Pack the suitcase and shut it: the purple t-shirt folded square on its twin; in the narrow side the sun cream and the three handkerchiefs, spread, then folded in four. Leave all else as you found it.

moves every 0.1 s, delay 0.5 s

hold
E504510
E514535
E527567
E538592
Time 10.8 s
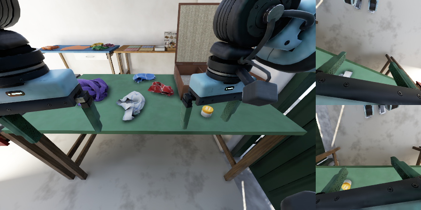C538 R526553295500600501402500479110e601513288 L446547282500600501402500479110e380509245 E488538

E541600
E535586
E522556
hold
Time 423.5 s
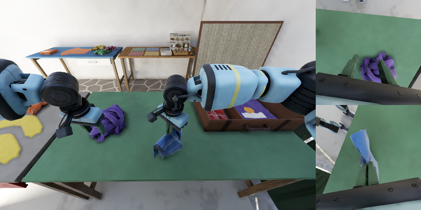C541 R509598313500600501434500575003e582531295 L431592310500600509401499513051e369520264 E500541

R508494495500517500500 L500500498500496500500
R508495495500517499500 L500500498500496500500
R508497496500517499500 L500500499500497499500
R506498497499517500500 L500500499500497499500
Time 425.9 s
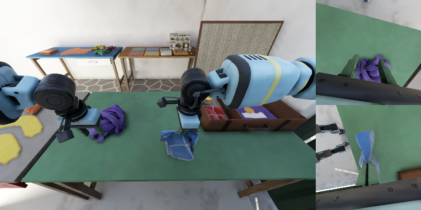C541 R519591307500600500499500600003e593524289 L431592306500600509400500500051e368520262 E500541

hold
R510500497 L500500497
R522500494e520499489 L500499495
R532500492e528498483 L501498492e496505497
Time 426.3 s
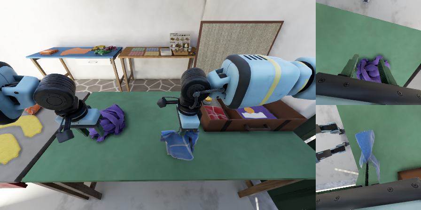C541 R519591307500600500499500600003e593524289 L431592306500600509400500500051e368520262 E500541

R537500490 L501498490e494507496
R542501489 L499499489e494506495
R546501489 L499498489
R548501487 L500498487
R549500487 L501497487
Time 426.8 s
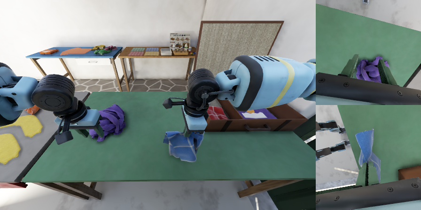C541 R523591306500600500499500600003e597524287 L431592305500600509400500500051e367520262 E500541

R549501487 L500498487
R546501488 L500498488
R542500489 L500498489
R538500491 L500499491
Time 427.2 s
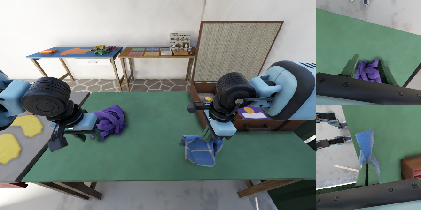C541 R544591301499600500499500600003e613526275 L431591300500600509400500500051e365522260 E500541

R530501492 L499499493
R522500494 L499499494
R512500497
L500500499
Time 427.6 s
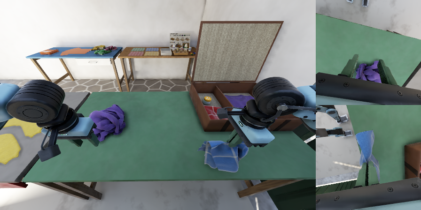C541 R562592296499600500499500600003e629532258 L431590295500600509400500500051e363523257 E500541

hold
hold
hold
B506497500
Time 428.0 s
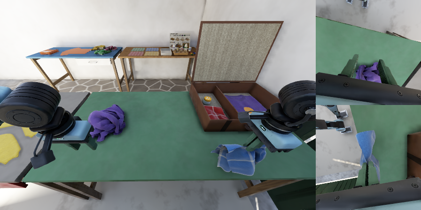C541 R576592292500600500499500600003e636538244 L431589291500600509400500500051e362523256 E500541

B518492500
B531486500
B542481500
B550478500
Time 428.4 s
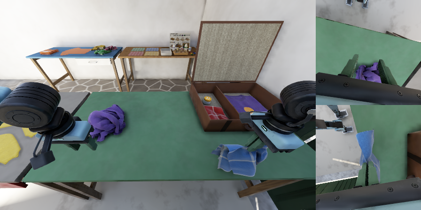C541 R577592292500600499499501600003e636538243 L431589291500600509400500500051e362523256 E500541

B553477500
B549478500
B542481500
R500499498501500500500 B531486500
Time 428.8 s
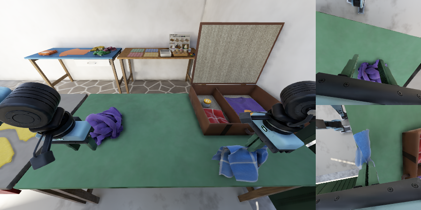C541 R577591292500600500499500600003e637538245 L431589292500600510400500500051e363523257 E500541

B517493500
R498498497
hold
hold
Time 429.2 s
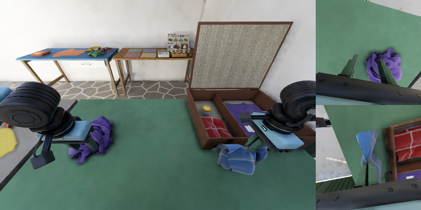C542 R577592292500600499499501600003e635538240 L431589291500600509400500500051e361523252 E500541

hold
hold
hold
hold
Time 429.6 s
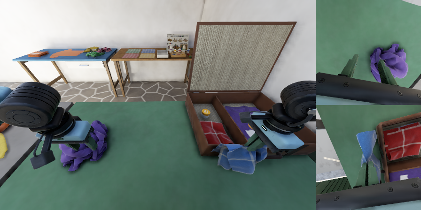C542 R577592292500600500499500600003e636538243 L431589291500600509400500500051e362523255 E500541

hold
hold
hold
hold
